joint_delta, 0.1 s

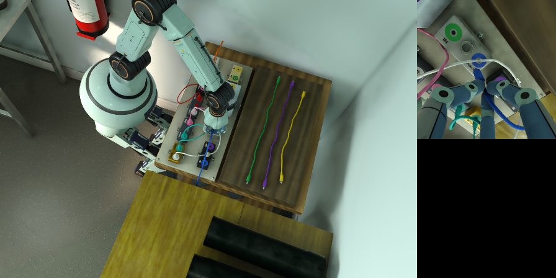R joints 19 3 121 5 46 48, 346 -117 894, 1 0 -100, 34 -94 0, 5, tips 0 -12 147, 7 5 147, -8 6 148. Torso joints 158. Base. Camera 436 -778 2196, -7 43 -90, 95 31 8

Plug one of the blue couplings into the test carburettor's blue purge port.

R500500500500500500496t500503499i499499500m501497499 B500500500
